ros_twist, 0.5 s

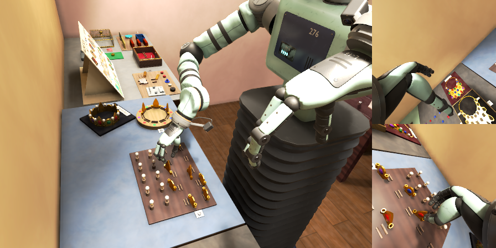R 436 -21 72, 0 0 -100, 96 28 0, 22, tips 13 22 105, 20 56 106, 5 57 105. L 420 373 462, 0 0 -100, -100 0 0, 81, tips 13 10 103, 18 -89 104, 3 -90 105. Base. Camera 615 533 651, -31 -73 -61, -94 34 6

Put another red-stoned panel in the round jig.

right_twist: {linear: {x: 0.000, y: -0.002, z: -0.049}, angular: {x: 0.02, y: 0.01, z: 0.00}}
right_gripper: {position: 0.000}
right_thumb: {thumb_x: 0.000, thumb_y: 0.020, thumb_z: 0.000}
right_index: {index_x: 0.000, index_y: -0.022, index_z: 0.000}
right_middle: {middle_x: 0.000, middle_y: -0.016, middle_z: 0.000}
left_twist: {linear: {x: 0.000, y: 0.000, z: 0.000}, angular: {x: 0.00, y: 0.00, z: 0.00}}
left_gripper: {position: 0.081}
left_thumb: {thumb_x: 0.000, thumb_y: 0.000, thumb_z: 0.000}
left_index: {index_x: 0.000, index_y: 0.000, index_z: 0.000}
left_middle: {middle_x: 0.000, middle_y: 0.000, middle_z: 0.000}
cmd_vel: {linear: {x: 0.000, y: 0.000}, angular: {z: 0.000}}
